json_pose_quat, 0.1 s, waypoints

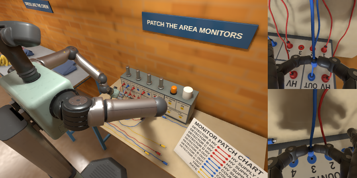R 620 -207 57, 56 14 -82, -7 99 13, 7, tips 0 -17 130, 23 76 146, 0 8 133, -23 76 146. L 559 58 153, 57 -4 -82, -1 100 -5, 8, tips 0 17 129, 23 -85 142, 0 -8 132, -23 -86 142. Base. Camera -61 -646 1071, 56 48 -68, 59 -80 -9
{"right": {"position": [0.620, -0.207, 0.057], "rotation": [0.292, -0.014, 0.954, 0.070], "gripper": 0.007, "thumb": [0.000, -0.017, 0.130], "index": [0.023, 0.076, 0.146], "middle": [0.000, 0.008, 0.133], "ring": [-0.023, 0.076, 0.146]}, "left": {"position": [0.559, 0.058, 0.153], "rotation": [0.301, -0.012, 0.953, -0.022], "gripper": 0.008, "thumb": [0.000, 0.017, 0.129], "index": [0.023, -0.085, 0.142], "middle": [0.000, -0.008, 0.132], "ring": [-0.023, -0.086, 0.142]}, "base": [0.000, 0.000, 0.000]}

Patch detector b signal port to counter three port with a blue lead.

{"right": {"position": [0.644, -0.206, 0.062], "rotation": [0.287, -0.025, 0.955, 0.074], "gripper": 0.000, "thumb": [0.000, -0.005, 0.124], "index": [0.023, 0.076, 0.145], "middle": [0.000, -0.011, 0.120], "ring": [-0.023, 0.078, 0.145]}, "left": {"position": [0.559, 0.059, 0.152], "gripper": 0.000, "thumb": [0.000, 0.008, 0.123], "index": [0.023, -0.087, 0.142], "middle": [0.000, 0.007, 0.122], "ring": [-0.023, -0.089, 0.141]}}
